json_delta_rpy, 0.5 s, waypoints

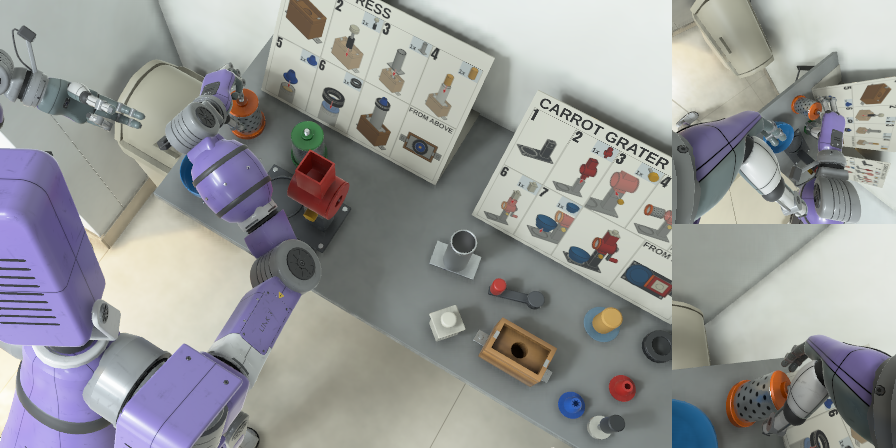R 586 126 95, 37 -21 -91, 77 62 17, 80, tips 15 -1 125, 24 94 126, 6 94 125, -10 40 66. L 416 232 219, 13 -99 3, -34 -2 94, 90, tips 15 6 124, 24 -100 125, 6 -99 125, -10 -40 66. Base. Camera 85 -427 1369, 29 19 -94, 52 -85 -1

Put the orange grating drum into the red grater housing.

{"right": {"position": {"x": 6.9, "y": -4.3, "z": -18.0}, "rotation": {"roll": 0.1, "pitch": 0.0, "yaw": 0.0}, "grip": 0.83, "thumb": {"thumb_x": 0.0, "thumb_y": 0.1, "thumb_z": 0.0}, "index": {"index_x": 0.0, "index_y": 0.2, "index_z": 0.0}, "middle": {"middle_x": 0.0, "middle_y": -0.2, "middle_z": 0.0}, "ring": {"ring_x": 0.0, "ring_y": 0.4, "ring_z": -0.5}}, "left": {"position": {"x": -0.2, "y": 0.1, "z": -0.3}, "thumb": {"thumb_x": 0.0, "thumb_y": 0.6, "thumb_z": -0.2}, "index": {"index_x": -0.1, "index_y": 0.4, "index_z": 0.1}, "middle": {"middle_x": 0.0, "middle_y": -0.2, "middle_z": 0.0}, "ring": {"ring_x": 0.0, "ring_y": 0.0, "ring_z": 0.1}}}
